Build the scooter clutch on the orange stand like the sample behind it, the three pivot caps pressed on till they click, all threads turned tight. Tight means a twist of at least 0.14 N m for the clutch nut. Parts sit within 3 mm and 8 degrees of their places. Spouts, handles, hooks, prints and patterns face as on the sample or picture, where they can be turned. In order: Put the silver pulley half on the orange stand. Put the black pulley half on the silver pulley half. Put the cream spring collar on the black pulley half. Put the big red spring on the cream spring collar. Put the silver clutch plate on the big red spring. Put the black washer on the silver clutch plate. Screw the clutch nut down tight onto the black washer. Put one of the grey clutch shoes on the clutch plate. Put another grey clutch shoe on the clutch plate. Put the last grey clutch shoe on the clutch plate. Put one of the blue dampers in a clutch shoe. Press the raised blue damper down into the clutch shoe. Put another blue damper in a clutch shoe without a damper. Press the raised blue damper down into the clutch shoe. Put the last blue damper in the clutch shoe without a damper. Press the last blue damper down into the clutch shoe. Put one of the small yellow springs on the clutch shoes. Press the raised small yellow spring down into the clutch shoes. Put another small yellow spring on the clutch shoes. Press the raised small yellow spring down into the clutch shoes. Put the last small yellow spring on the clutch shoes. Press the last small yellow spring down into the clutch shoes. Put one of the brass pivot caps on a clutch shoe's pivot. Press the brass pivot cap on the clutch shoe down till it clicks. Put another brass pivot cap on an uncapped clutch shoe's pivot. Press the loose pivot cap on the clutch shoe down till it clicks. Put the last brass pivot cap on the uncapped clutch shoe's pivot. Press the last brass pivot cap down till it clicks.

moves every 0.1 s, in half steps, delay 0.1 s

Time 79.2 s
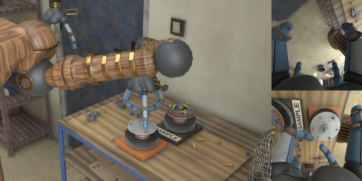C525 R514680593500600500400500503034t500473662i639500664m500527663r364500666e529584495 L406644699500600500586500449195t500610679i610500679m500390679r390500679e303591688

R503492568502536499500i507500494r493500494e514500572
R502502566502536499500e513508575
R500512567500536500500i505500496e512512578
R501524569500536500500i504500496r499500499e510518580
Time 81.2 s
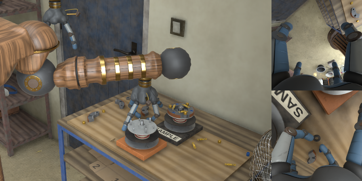C525 R516715627500600500421500561035t500473663i646500657m500527663r354500657e535606532 L405644699500600500586500449195t500610679i610500679m500390679r390500679e303590688

R499520498
R499512498
R497504499
R497500499
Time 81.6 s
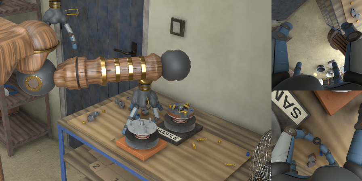C525 R516719627500600500421500561035t500473663i646500657m500527663r354500657e535607533 L406644699500600500586500449195t500610679i610500679m500390679r390500679e303590688

Rt500503500m500497500
Rt500505500m500495500
hold
Rt500505500m500495500
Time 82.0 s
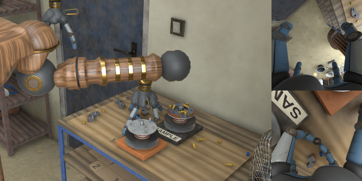C525 R516719627500600500421500561028t500476663i646500657m500524663r354500657e535608533 L405644699500600500586500449195t500610679i610500679m500390679r390500679e303590688

Rt500505500m500495500
Rt500501499i499500501m500498499r500500501
Rt500502498i495500505m500495497r504500504
Ri492500506m500495496r508500506
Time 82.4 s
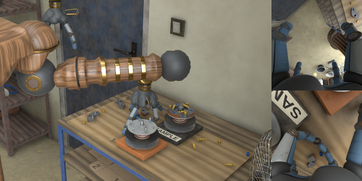C525 R516719627500600500421500561023t500479663i646500658m500521663r354500657e535607533 L405644699500600500586500449195t500610679i610500679m500390679r390500679e303590688

Rt500504498i492500506m500495497r508500506
Ri492500506r508500506
Ri492500506r508500506
Ri492500505r508500505
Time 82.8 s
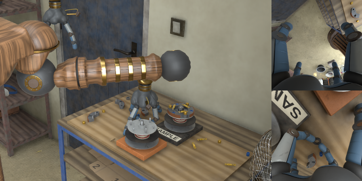C525 R516719627500600500421500561022t500479663i637500665m501521663r363500664e535607533 L405644699500600500586500449195t500610679i610500679m500390679r390500679e303590688

Rt500503498i492500505r508500505
R497498499i492500505r508500505
R497490499i492500505m499495497r508500505
R499478498
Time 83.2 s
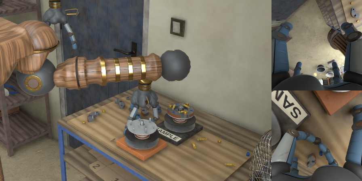C525 R516718627500600500421500561022t500480663i631500668m501521663r369500668e535607533 L405644699500600500586500449195t500610679i610500679m500390679r390500679e303590688

R498456496i493500504r507500504
R497436493i494500504r505500503e498462490
R497418484500502500500i495500503m498495497r505500503e497450482
R497408473500502500500i496500503r504500503e496446469
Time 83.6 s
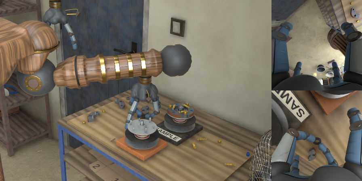C525 R516705626500600500421500562022t500480663i624500673m501521663r376500672e534599529 L406644699500600500586500449195t500610679i610500679m500390679r390500679e303590688

R496408460500502500500e493446459
R494416446500504500500e491448447
R495426433500506500500e489450433
R495436422498506501500e487458425
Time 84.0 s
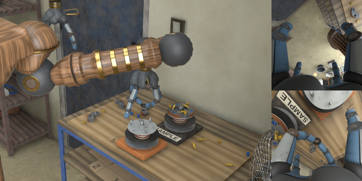C525 R515687614501600501423500564022t500479663i622500675m500521663r378500674e532586515 L405644699500600500586500449195t500610679i610500679m500390679r390500679e303590688

R493450412499506503500e484466418
R492464405499508503500e480472413
R492480401498508501500e477480412
R491496402498506501500e482514408
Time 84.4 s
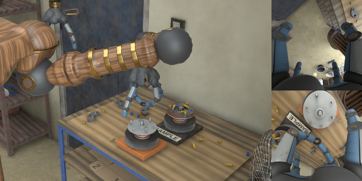C525 R514679594501600501427500568022t500479663i621500675m500521663r378500674e527578494 L405644699500600500586500449195t500610679i610500679m500390679r390500679e303590688

R492512416498506501500e491544417
R495524433498506501500
R495528459
R496526480
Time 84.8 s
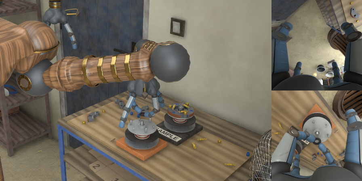C525 R513683579500600500429500571022t500479663i621500675m500521663r378500674e525585479 L406644699500600500586500449195t500610679i610500679m500390679r390500679e303590688

R496516495
R497504499
hold
hold
R497500499
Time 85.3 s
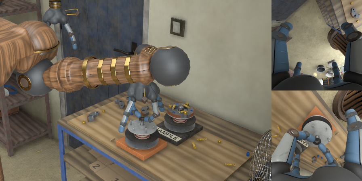C525 R513685578500600500429500571022t500479663i621500675m500521663r378500674e525587478 L406644699500600500586500449195t500610679i610500679m500390679r390500679e303590688

R496504500502502499500
R496508500
R497508499500500500500
R497508499
